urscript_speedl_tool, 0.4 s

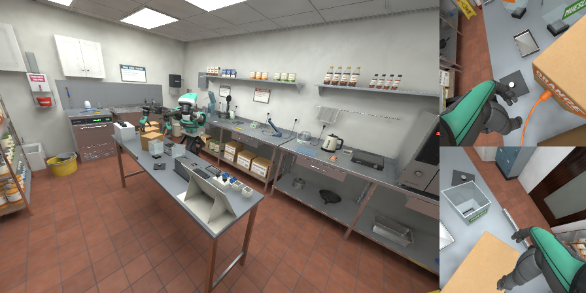R -743 561 1684, 13 95 30, -36 32 -88, 90, tips 15 -6 124, 24 99 126, 6 99 126, -10 40 66, -21 39 60. L -623 676 1911, -41 91 9, -78 -41 47, 31, tips 15 -24 125, 23 -70 125, 7 -70 125, -10 -41 66, -22 -39 60. Base. Camera 1679, 4 38 92, 100 -9 0

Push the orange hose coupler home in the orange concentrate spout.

speedl(in_tool([-0.140, -0.138, -0.044, -0.01, 0.11, 0.31]), a=5) # right
rq_move(17) # right
set_thumb([0.000, 0.000, 0.000]) # right
set_index([0.000, 0.000, 0.000]) # right
set_middle([0.000, 0.000, 0.000]) # right
set_ring([0.000, 0.000, 0.000]) # right
set_little([0.000, 0.000, 0.000]) # right
speedl(in_tool([-0.008, -0.022, -0.185, 0.00, 0.00, 0.00]), a=5) # left
rq_move(173) # left
set_thumb([0.000, 0.000, 0.000]) # left
set_index([0.000, 0.000, 0.000]) # left
set_middle([0.000, 0.000, 0.000]) # left
set_ring([0.000, 0.000, 0.000]) # left
set_little([0.000, 0.000, 0.000]) # left
set_base([0.000, 0.000, 0.000])
